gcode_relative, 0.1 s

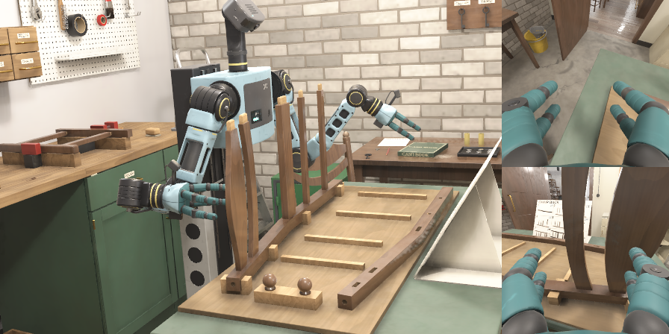R 274 -583 186, 97 23 -10, 23 -97 2, 112, tips 19 -65 131, 19 65 131, -19 65 131, -19 -65 131. L 531 307 194, 77 23 -59, 34 -94 8, 72, tips 19 44 131, 19 -44 131, -19 -44 131, -19 44 131. Base. Camera 1023 -1887 599, -44 87 -22, 90 44 -7

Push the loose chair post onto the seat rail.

T1 G91 G1 X-0.5 Y13.0 Z-2.9 A-0.7 B1.1 C1.1 S111.7
T2 G91 G1 X5.0 Y-8.1 Z0.1 A3.4 B0.0 C-4.6 S71.5
